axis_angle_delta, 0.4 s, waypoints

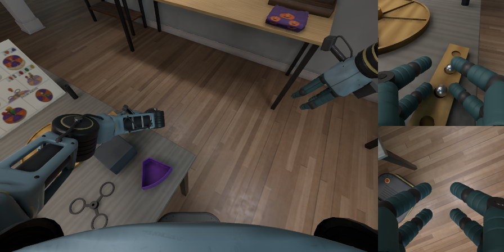R 422 -316 339, 28 20 -94, 58 -81 0, 21, tips 19 -18 131, 19 18 131, -19 19 131, -19 -19 131. L 556 324 39, 26 87 -41, 96 -29 0, 21, tips 19 19 131, 19 -18 131, -19 -19 131, -19 18 131. Base. Head 0 57. Camera 123 -2 658, 54 0 -84, 0 -100 0

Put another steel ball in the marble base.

right position: 0.0 0.1 0.0; rotation: -0.99 0.11 -0.04 0.1; gripper: 2.1; thumb: 0.0 -0.1 0.0; index: 0.0 -0.1 0.0; ring: 0.0 -0.1 0.0
left position: 0.0 0.0 -0.1; rotation: 0.48 0.58 0.65 0.7; gripper: 1.1; thumb: 0.0 -0.5 0.0; index: 0.0 0.5 0.0; middle: 0.0 0.5 0.0; ring: 0.0 -0.4 0.0
base: 0.0 0.0 0.0
head: -0.1 0.0
